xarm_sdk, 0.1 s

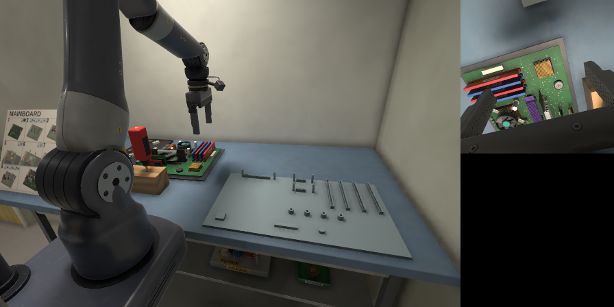R 499 -25 197, 0 2 -100, -100 -2 0, 110. Base. Camera -183 -334 424, 86 28 -42, 27 -96 -7
arm.set_servo_cartesian([499.1, -25.1, 196.8, -179.8, 1.1, -88.8])
arm.set_gripper_position(849)
base.move(0.0, 0.0, 0.0)

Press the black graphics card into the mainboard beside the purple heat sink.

arm.set_servo_cartesian([494.2, -75.7, 196.3, -179.9, 0.8, -88.8])
base.move(0.0, 0.1, 0.0)
